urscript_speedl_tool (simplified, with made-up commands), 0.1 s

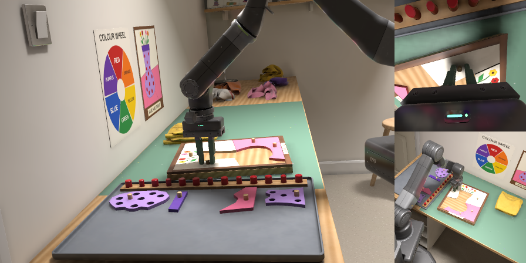R -10 378 1248, 0 100 0, -96 0 28, 21. Base. Camera 420, -2 23 97, 99 10 0

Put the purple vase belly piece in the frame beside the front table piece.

speedl(in_tool([-0.001, 0.002, -0.020, 0.00, 0.00, 0.00]), a=5)
rq_move(195)
set_base([0.000, 0.000, 0.00])
